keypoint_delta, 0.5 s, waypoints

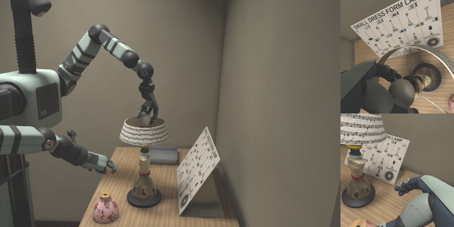R -234 481 924, -1 80 60, 100 1 0, 70, tips 13 -2 105, 20 81 106, 6 81 106, -8 34 56. L -95 351 1141, -40 86 -31, -67 -50 -55, 57, tips 13 -4 105, 20 -74 105, 5 -74 105, -8 -34 55. Base. Camera 1457, 1 27 96, 100 -3 0

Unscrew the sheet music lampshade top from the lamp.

R500500500504500500495500500t500501500i500500500m500500500r500500500 L508499435473497698498502555t500500499i500499500m500500501r500500500
